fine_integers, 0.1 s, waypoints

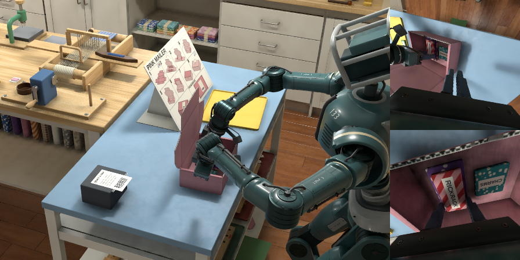R 537 -28 36, 27 0 -96, 3 100 1, 51. L 486 198 145, 15 -51 -85, 11 86 -50, 8. Base. Camera 195 1510 1199, 20 -81 -56, -97 -26 3
53688,-2809,3592,429,28650,54,5074,48635,19831,14538,1017,28599,-7831,834,0,0,0

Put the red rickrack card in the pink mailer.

53671,-2817,3575,430,28664,59,6374,48699,19712,14453,1003,28625,-7725,917,-1,-11,-5
